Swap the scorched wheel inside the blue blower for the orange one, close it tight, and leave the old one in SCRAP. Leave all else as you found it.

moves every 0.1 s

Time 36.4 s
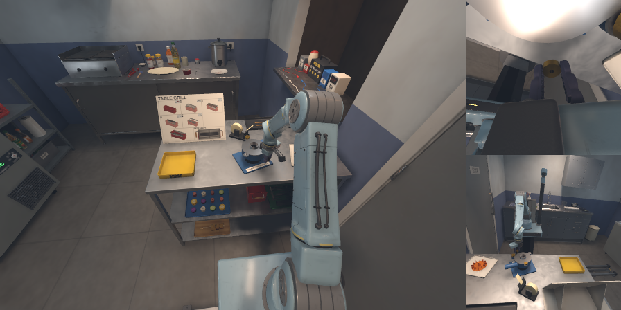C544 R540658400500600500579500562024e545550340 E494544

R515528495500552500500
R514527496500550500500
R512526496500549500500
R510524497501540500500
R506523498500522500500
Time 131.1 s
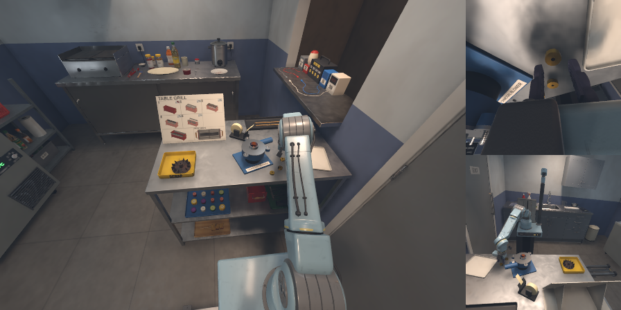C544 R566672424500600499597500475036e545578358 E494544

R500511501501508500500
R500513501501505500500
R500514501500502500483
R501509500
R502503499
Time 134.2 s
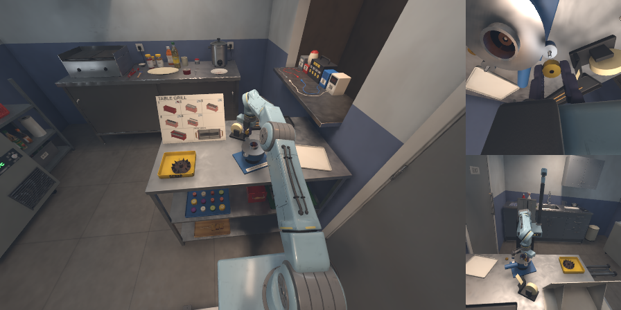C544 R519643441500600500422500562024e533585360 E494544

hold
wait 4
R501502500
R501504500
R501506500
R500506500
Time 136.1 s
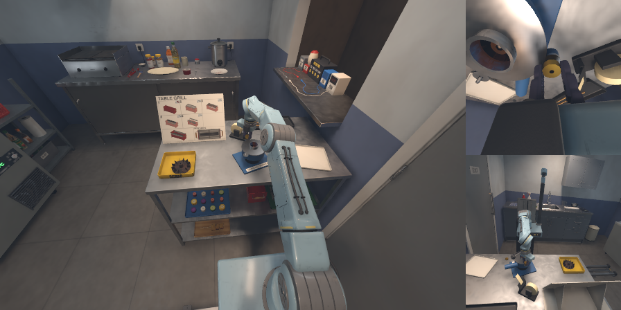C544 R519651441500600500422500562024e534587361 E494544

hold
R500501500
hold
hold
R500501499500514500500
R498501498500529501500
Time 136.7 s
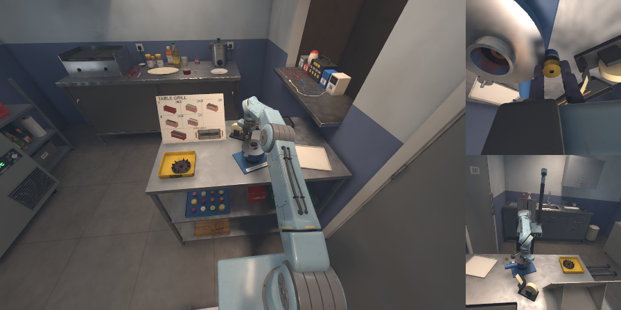C544 R519651441500600500432500573024e533587361 E494544

R497501497500539501500
R496501497500545501500
R496501498500549500500
R496501499500549500500
R496501500500550501500
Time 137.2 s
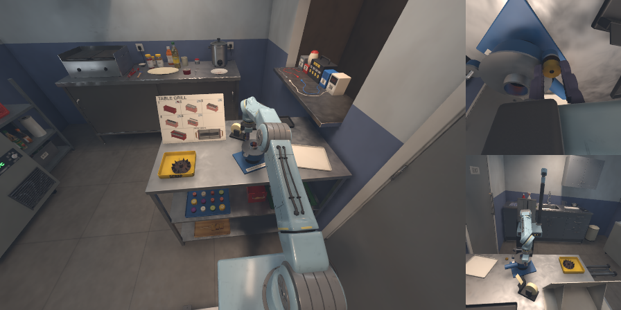C544 R517651440500600500513500599024e530585360 E494544

R495501501500552501500
R496501502500552500500
R496501502500554500500
R497501503500553500500
R498501504500554500500
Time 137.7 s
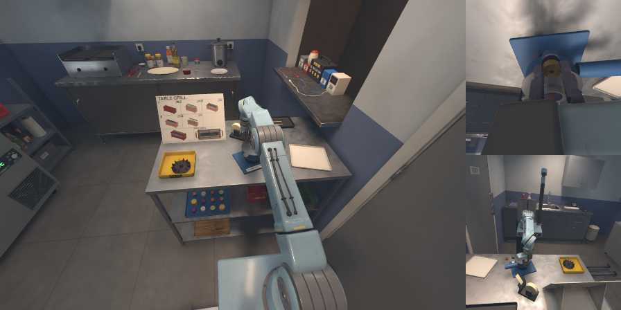C544 R514651441500600500590500543024e525588360 E494544

R499501504500553501500
R500501504500553501500
R501501504500552501500
R502501504500552501500
R502501504501551502500
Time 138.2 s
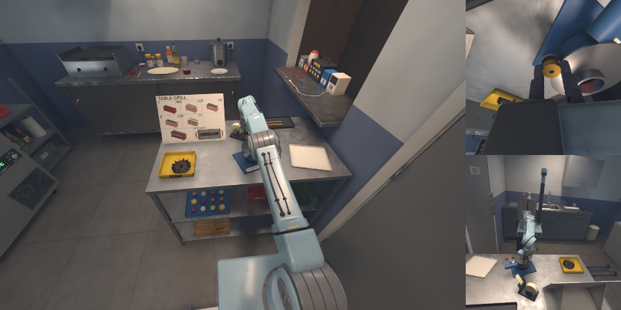C544 R514651444500600501585500447024e523595362 E494544

R503501503502550502500
R504501503502550502500
R505501502501551503500
R505501501501552503500
R505501500501552503500
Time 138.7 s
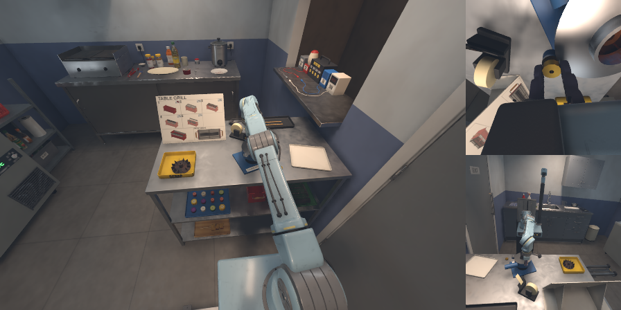C544 R516651446500600504505504400024e523596362 E494544

R505501499500552503500
R505501498499552503500
R505501497499552502500
R505501496498553501500
R504501496497553501500
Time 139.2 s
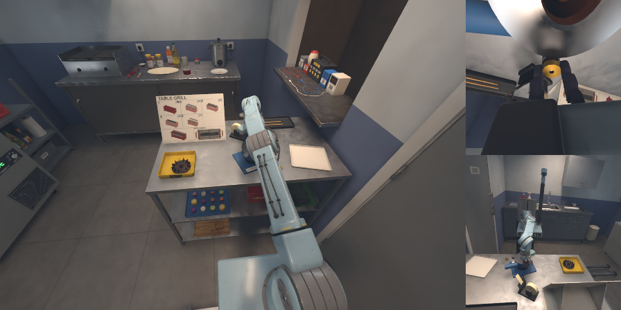C544 R519651445500600502419501442024e522596362 E494544

R503501495498552501500
R502501495499551501500
R501501495500550501500
R500501496500543501500
R500501497500534500500
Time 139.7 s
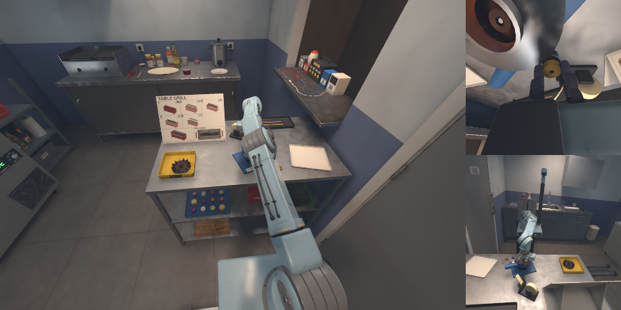C544 R520651442500600500404500526024e518593361 E494544

R500501498500519500500
R500501500500507500500
hold
hold
R500500500
hold
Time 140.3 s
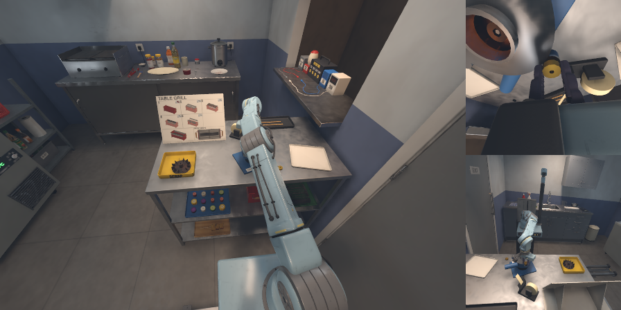C544 R520651442500600500407500538024e517592361 E494544

hold
hold
R500500500500500500510
hold
hold
hold
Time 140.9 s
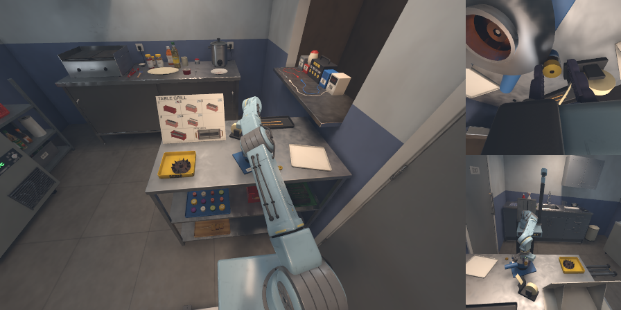C544 R520651442500600500407500538034e517592360 E494544

hold
R501501500500493500500
R503501500500485500500
R503500503500473500500
R502500505500460500500
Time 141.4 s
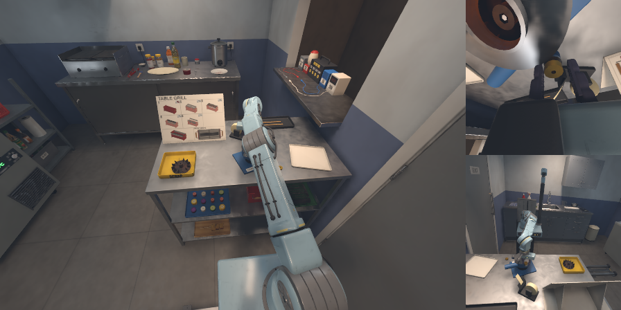C544 R521651443500600500400500507034e519592361 E494544

R500501506500452500500
R498500506501450499500
R498499507502449499500
R496499506503447499500
R495500505503447498500
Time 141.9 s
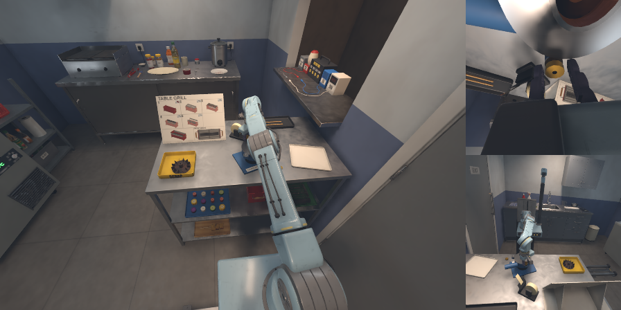C544 R519651446500600504438503422034e523596362 E494544

R493499503503446498500
R494500502502446497500
R494500501501448497500
R493500499500448497500
R493500498500449497500
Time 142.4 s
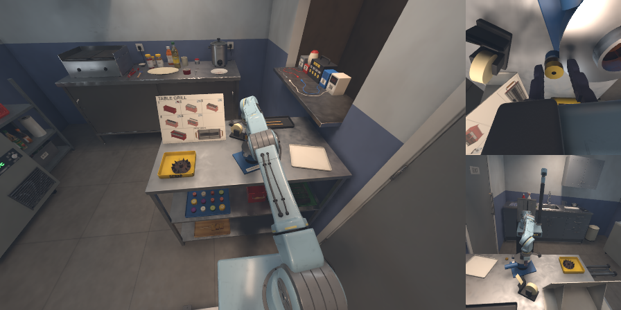C544 R516652446499600506533506406034e523595362 E494544

R493500497499449497500
R494500496498449497500
R496501495498450497500
R497500493498450498500
R498500493497450498500
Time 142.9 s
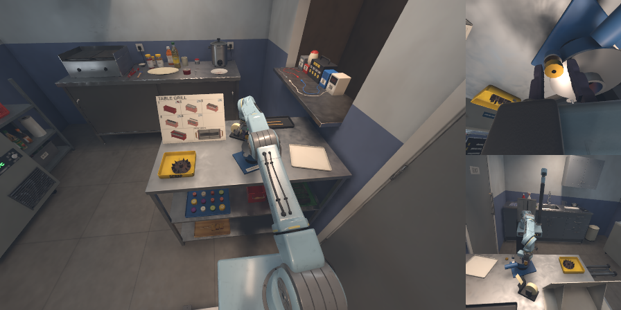C544 R513651444499600501597501474034e523594362 E494544

R499501493498449498500
R500500493499448499500
R502499493500446500500
R504500494500445500500
R504500494500450500500
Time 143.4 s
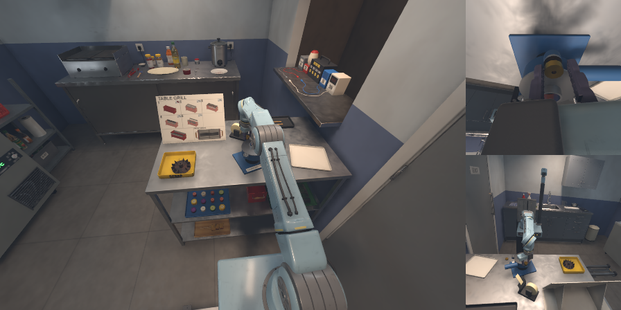C544 R514652440500600500574500567034e525587360 E494544

R503499496500461500500
R503500499500474500485
R502500501500488500500
R502500502
hold
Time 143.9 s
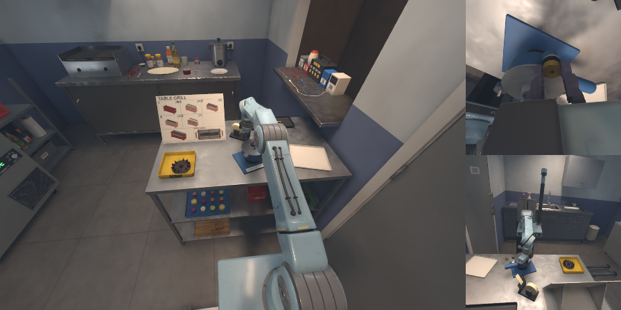C544 R515652440500600500549500587025e527586360 E494544

R499500500500505500500
R498500501500518500500
R497500502500532500493
R496500503500544500504
R497500505500551500500
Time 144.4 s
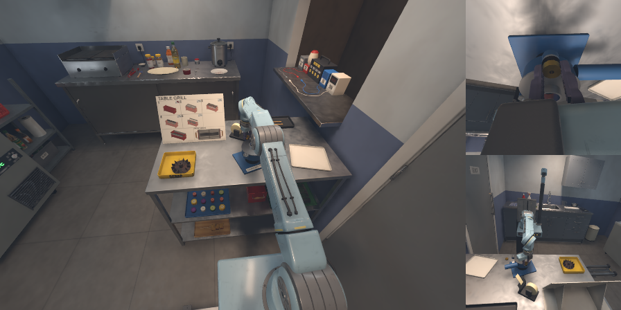C544 R514652441500600500587500549024e525588361 E494544

R498500505500553500500
R499500506501553500500
R500500506501552501500
R501500506502551501500
R502500505502550502500
